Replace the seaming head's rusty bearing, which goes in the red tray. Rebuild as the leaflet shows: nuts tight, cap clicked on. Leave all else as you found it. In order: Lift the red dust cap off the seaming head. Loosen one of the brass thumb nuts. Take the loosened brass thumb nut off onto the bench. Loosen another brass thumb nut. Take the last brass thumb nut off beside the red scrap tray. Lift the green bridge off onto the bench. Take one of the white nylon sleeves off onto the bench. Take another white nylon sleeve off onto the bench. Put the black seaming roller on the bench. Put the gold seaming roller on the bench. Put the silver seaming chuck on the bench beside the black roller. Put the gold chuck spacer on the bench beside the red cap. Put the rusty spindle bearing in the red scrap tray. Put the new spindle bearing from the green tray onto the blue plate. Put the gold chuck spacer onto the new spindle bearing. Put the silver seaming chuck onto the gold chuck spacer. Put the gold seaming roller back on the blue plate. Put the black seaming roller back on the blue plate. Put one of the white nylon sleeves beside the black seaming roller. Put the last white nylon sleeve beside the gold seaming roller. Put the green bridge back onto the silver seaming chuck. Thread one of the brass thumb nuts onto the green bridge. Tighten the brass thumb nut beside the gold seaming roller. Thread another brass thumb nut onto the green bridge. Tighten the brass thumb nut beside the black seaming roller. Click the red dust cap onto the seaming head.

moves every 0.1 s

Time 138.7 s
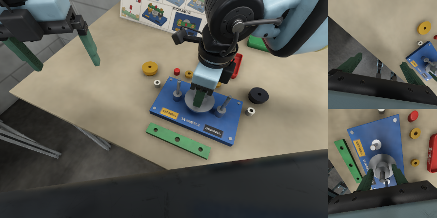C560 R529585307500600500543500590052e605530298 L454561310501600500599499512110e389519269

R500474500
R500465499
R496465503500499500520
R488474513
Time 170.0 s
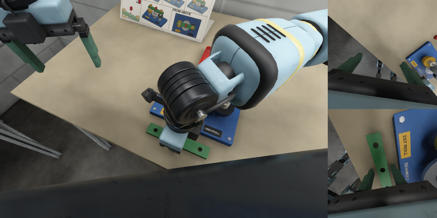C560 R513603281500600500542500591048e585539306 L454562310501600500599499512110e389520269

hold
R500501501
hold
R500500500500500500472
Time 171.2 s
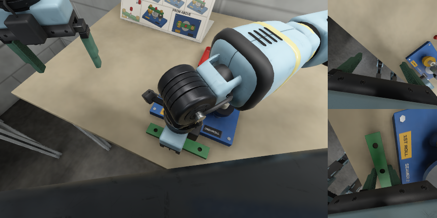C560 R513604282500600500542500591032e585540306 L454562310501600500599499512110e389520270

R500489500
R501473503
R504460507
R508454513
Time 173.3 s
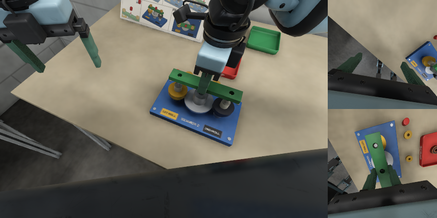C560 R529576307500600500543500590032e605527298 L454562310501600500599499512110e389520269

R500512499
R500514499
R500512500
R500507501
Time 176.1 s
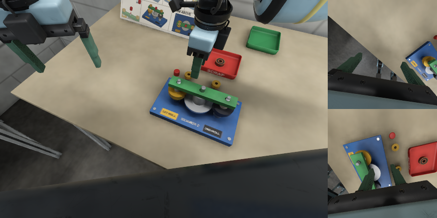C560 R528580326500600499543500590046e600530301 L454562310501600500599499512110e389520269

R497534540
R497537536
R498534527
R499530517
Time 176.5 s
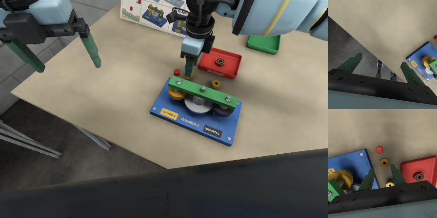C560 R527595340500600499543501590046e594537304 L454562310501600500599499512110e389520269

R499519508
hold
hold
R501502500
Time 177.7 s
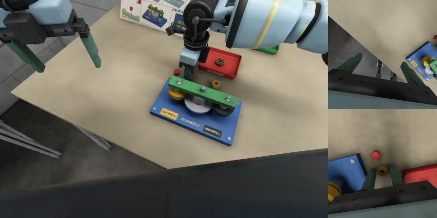C560 R527604341500600500542500591031e593543304 L454562310501600500599499512110e389520269

R500501500
hold
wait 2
R500496500
R499490499500497500500
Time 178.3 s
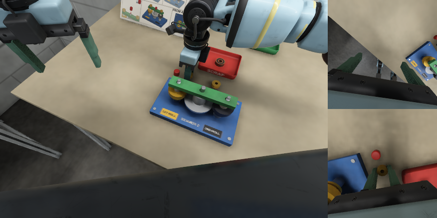C560 R527602341500600500541500591029e593542304 L454562310501600500599499512110e389520269

R497480494500482500500
R495474488500465500500
R493473484500454500500
R493477483499450500500e501487499
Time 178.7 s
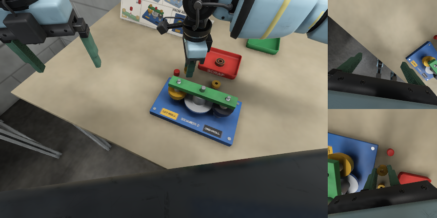C560 R524592336500600501488499599029e594538304 L454562310501600500599499512110e389520270

R493479483499449500500e498487500
R492481483499449500500
R492482483499449500500
R492481483499448500500
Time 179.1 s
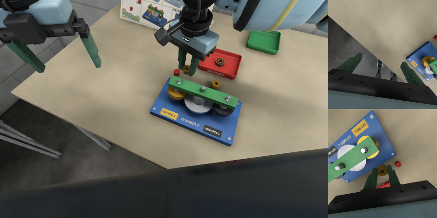C560 R521584328500600501421500562029e594534304 L454562310501600500599499512110e389520269

R492482483499448500500
R493483483499448500500e497491500
R493483483499449500500
R492483483499448500500
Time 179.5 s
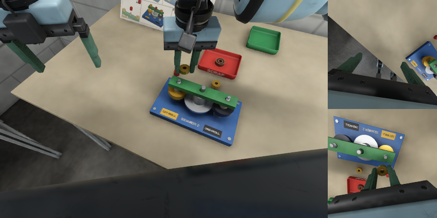C560 R518576321500600500401500488029e592531304 L454562310501600500599499512110e389520269

R492484483500449500500
R493485484500453500500
R494488487499461500500
R496491491499472500500
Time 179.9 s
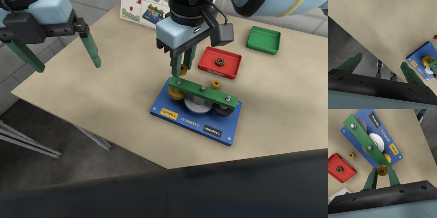C560 R515570315500600500428500430029e590530304 L454562310501600500599499512110e389520270

R498496495500485500500e498497501
Re500496499
R500500500
hold
R500501500
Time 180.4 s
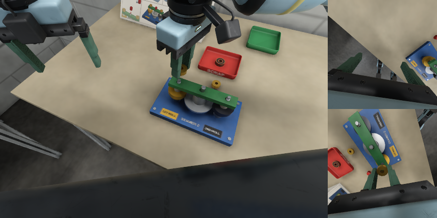C560 R515569314500600500434500425029e589528304 L454562310501600500599499512110e389520269

R499507501
R498514502
R499515501
R500512500
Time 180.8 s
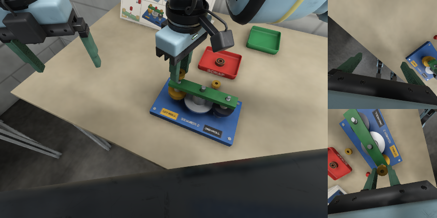C560 R514574314500600500434500425029e589531305 L454562310501600500599499512110e389520269

R500510500
R500507500500504500500
R500504500500522500500
R500501501501542500500
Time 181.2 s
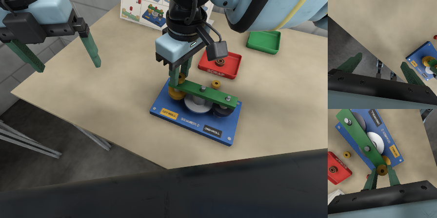C560 R514577314500600500424500435028e590533305 L454562310501600500599499512110e389520269

R499501501501551500500e501493499
R499501501501554500500
R499501500501554500500
R499501500501554500500
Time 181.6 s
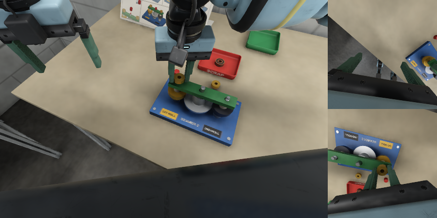C560 R514578314500600500400500507028e590531305 L454562310501600500599499512110e388520270

R499501500500554500500
R499501500500553500500e500494500
R498501501501553500500
R498501501501554500500
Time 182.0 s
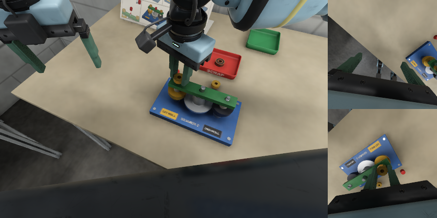C560 R515578314500600500436500577028e590529304 L454562310501600500599499512110e388520270

R498501501501554500500e499493499
R498501501501554500500
R498501501501554500500
R498501502501555501500e499494499
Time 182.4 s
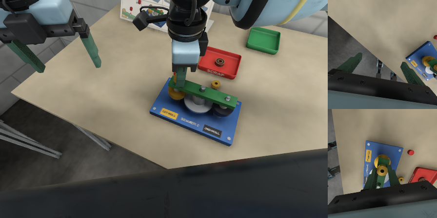C560 R515577314501600500512500599028e590526304 L454562310501600500599499512110e388520270

R498501502501554501500
R498501502502554500500
R498501503502553500500e499490498
R498501503501553500500
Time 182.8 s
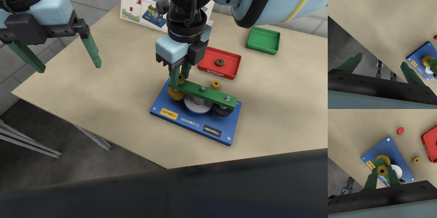C560 R514578314500600499580500561028e590523303 L454562310501600500599499512110e388520270

R498501503502554500500
R499501503502554500500
R499501503502554500500
R499501503501554500500e498491498
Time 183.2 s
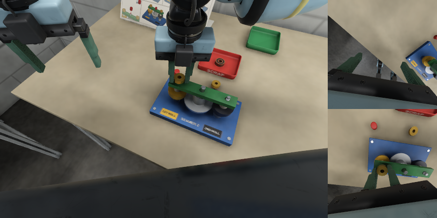C560 R514578314500600499599500484028e590520303 L454562310501600500599499512110e389520270

R499501503501554500500
R499501503501554500500
R500501503501554500500
R500501503501551499500e497488497
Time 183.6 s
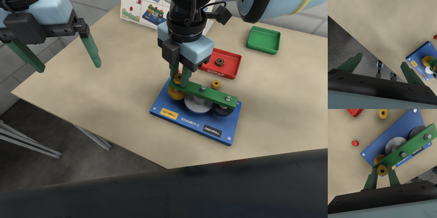C560 R514578314499600499557500418028e590517302 L454562310501600500599499512110e389520270

R500501503501532499500
hold
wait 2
R500500501500500500500
hold
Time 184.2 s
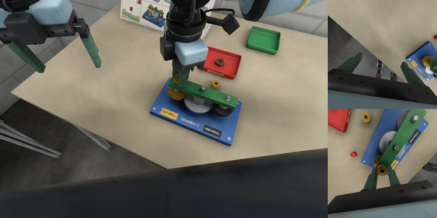C560 R514578314499600499532500405028e589515301 L454562310501600500599499512110e389520270

hold
hold
R500500500
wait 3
R500500501500500500512
R500501502501496500500
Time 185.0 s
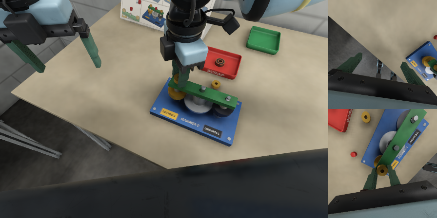C560 R514578314499600499532500405037e589515301 L454562310501600500599499512110e389520270

R500501502501477500500
R500500501500456500500
R500500500499447499500
R500500500499445499500
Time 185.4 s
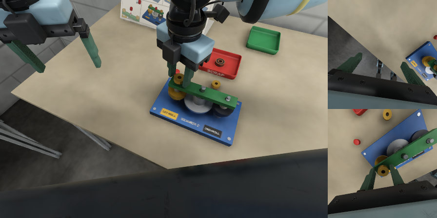C560 R514578314500600500577500436040e590518302 L454562310501600500599499512110e389520269

R500500500500445500500e502505501
R500500500500445500500
R500500500500445500500
R500500500499444500500
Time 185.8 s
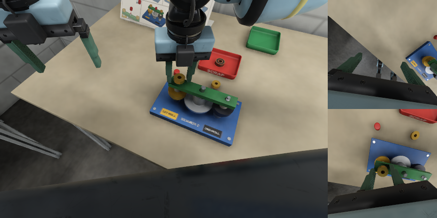C560 R514578314500600501599500514040e590521303 L454562310501600500599499512110e389520270

R500500500499445500500
R500500500499445500500e501505501
R500500500500445500500
R500499500500444500500
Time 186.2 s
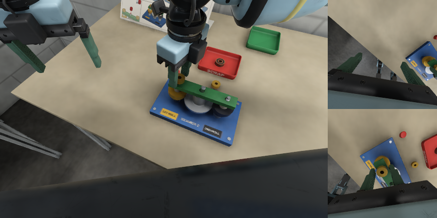C560 R514578315500600500556500583040e590524303 L454562310501600500599499512110e389520270

R500500500499445500500
R500500500499445500500
R500500500500445500500e499504501
R499500499500445500500
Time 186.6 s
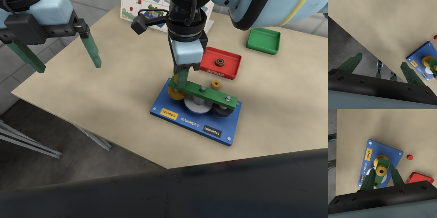C560 R514578315500600500477500597040e590528304 L454563310501600500599499512110e389520270

R499500499499445500500
R500500500499444500500
R500500501499445500500e499503501
R500500500500445500500
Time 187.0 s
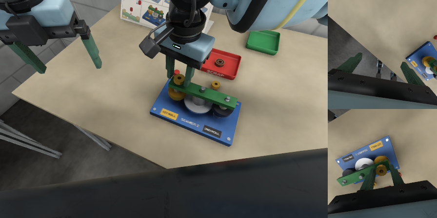C560 R514578315500600500412500548040e590530304 L454562310501600500599499512110e389520269

R500499499500445500500
R500499500499445500500
R500500500499445500500e498504501
R500501500500445500500
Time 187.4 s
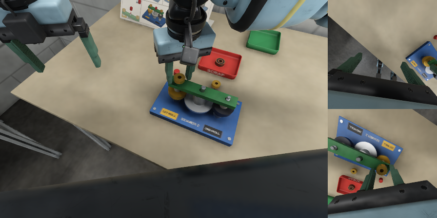C560 R514577314500600500406500467040e590531305 L454562310501600500599499512110e389519269

R500500500500445500500
R500499500500448500478e500501500
R500500500500468500500
R500500500500488500500
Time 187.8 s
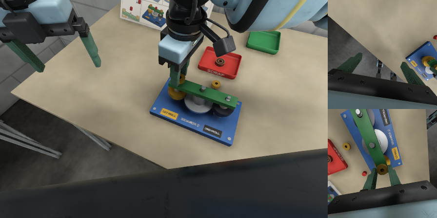C560 R514577314499600501448500414029e590533305 L454562310501600500599499512110e389520269

hold
hold
hold
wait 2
R501501500500523500500
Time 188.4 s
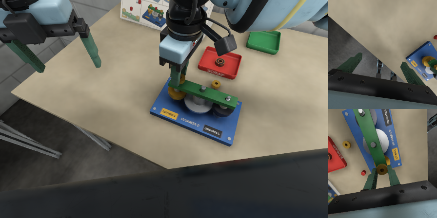C560 R514577314499600501450500413029e590533305 L454562310501600500599499512110e389520270

R501501500500547500500
R500501500500555500500
R500501500500555500500e501494499
R500501500500555500500
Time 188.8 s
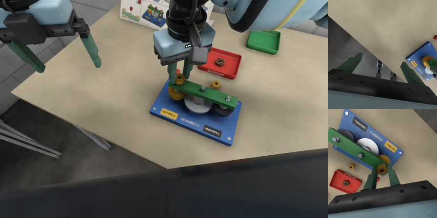C560 R514577315500600500404500472029e590532305 L454562310501600500599499512110e388520270

R499501499500555500500
R499501499500555500500
R499501499501555500500e499493500
R498501499501556500500
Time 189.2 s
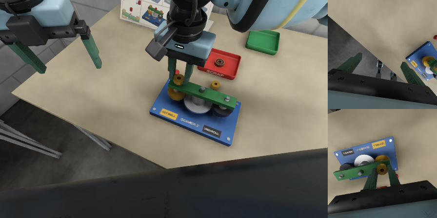C560 R514578315500600500415500552029e590530304 L454563310501600500599499512110e388520270

R498501500500555500500
R497501500500555500500
R497501500501555500500e500493499
R497501501501556501500
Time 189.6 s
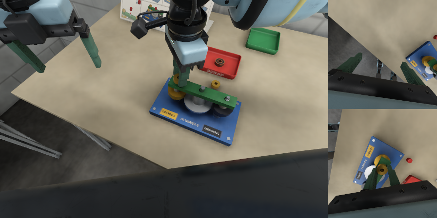C560 R515578314501600500482500598029e590527304 L454562310501600500599499512110e388520270

R497501501501555501500
R497501502501555501500e498493499
R497501502501555501500
R497501503502556500500
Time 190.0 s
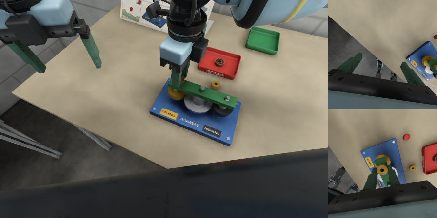C560 R515578314500600499560501580029e590525304 L454563310501600500599499512110e388520270

R497501503502556500500e500491498
R498501503502556500500
R498501504502555500500
R498501504502555500500
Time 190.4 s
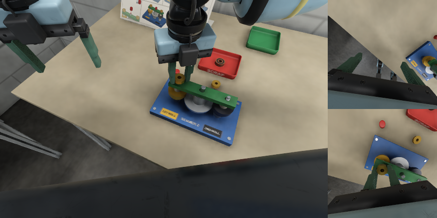C560 R514577314500600499600500508029e590521303 L454562310501600500599499512110e388520270

R499501503502555500500e499491498
R499501503502556500500
R499501503501556500500
R499501503501555500500e498489497
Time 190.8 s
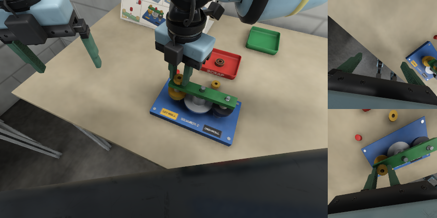C560 R514578314500600499573500432028e590518302 L454562310501600500599499512110e389520270

R499501503501552500512
R499501502501533500500
R500500501501507500500
R501499500501478500500
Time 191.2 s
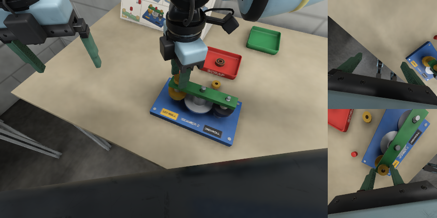C560 R514578314500600500534500406040e589515301 L454562310501600500599499512110e389520269

R500499500500456500500
R500500500499447500500
R500501500499444500500e500507502
R500500500500444500500
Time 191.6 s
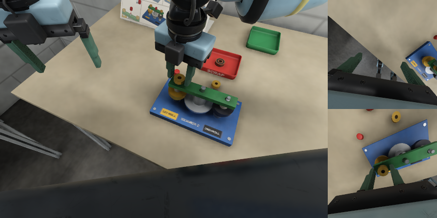C560 R514578314500600500588500453040e590519302 L454562310501600500599499512110e389520269

R499500500500445500500
R500500500500446500500
R500500500500445500500
R500501500499445500500e501505501
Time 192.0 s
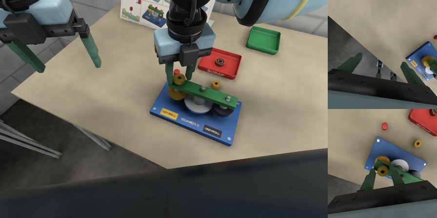C560 R514578314500600501594500534040e590523303 L454562310501600500599499512110e389520269

R500500500499445500500
R500500500500445500500
R500500499500445500500
R500500500500445500500
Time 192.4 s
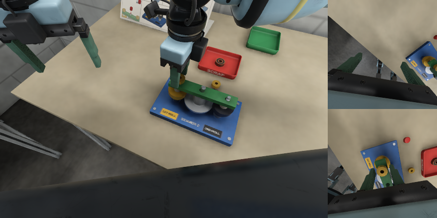C560 R514577314500600500538500593040e590525304 L454562310501600500599499512110e389520269

R500501500499445500500e500505501
R500500500499445500500
R500500500500444500500
R500500500500445500500
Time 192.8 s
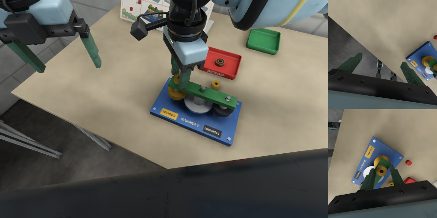C560 R514578314499600500457500590040e590528304 L454562310501600500599499512110e389520270

R500500500500445500500
R499500500499445500500e498503501
R500500500499445499500
R500500500500445500500
